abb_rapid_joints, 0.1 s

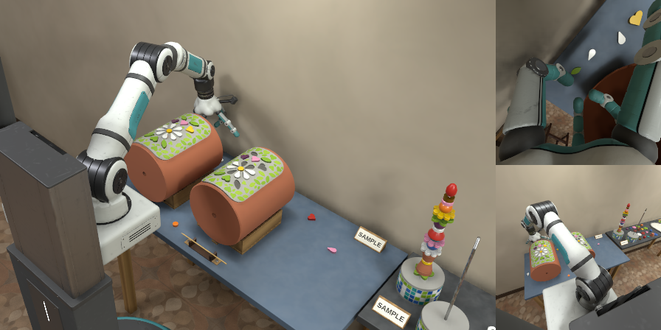R joints -21 54 70 -8 53 -144, 704 221 123, 9 -8 -99, -98 17 -10, 34, tips 0 -25 132, 113 -37 129, 15 20 132, -15 20 133, -113 -37 129. Torso joints 649. Base. Camera -557 -982 1298, 62 50 -61, 65 -76 4
MoveAbsJ [-21.1,54.1,70.3,-7.7,52.7,-144.4], vmax, fine, tool0;
g_MoveTo 34.2;
Set_thumb [0.0,-25.0,132.4];
Set_index [112.7,-36.5,128.8];
Set_middle [15.1,20.1,132.3];
Set_ring [-14.7,20.3,132.5];
Set_little [-112.9,-36.9,129.1];
Set_torso [648.9];
Set_base [0.0,0.0,0.0];

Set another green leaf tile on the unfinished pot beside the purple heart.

MoveAbsJ [-20.8,58.5,67.5,-4.6,52.4,-145.0], vmax, fine, tool0;
g_MoveTo 33.8;
Set_index [112.6,-36.2,129.3];
Set_middle [15.1,19.4,132.1];
Set_ring [-14.3,19.7,132.8];
Set_little [-112.8,-36.9,129.2];
Set_base [0.0,-0.1,0.0];
